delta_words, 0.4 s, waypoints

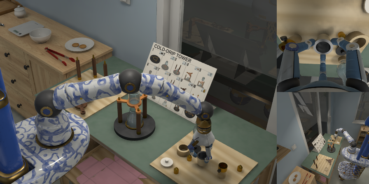R 268 1191 1216, 7 100 1, -27 1 96, 49, tips 0 -31 146, 29 16 146, -28 17 146. Base. Camera 1256, -1 57 82, 100 1 0

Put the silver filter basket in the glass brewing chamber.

R left 38 up 68 away 35 close 15t500520492i472485487m526485487 B500500500
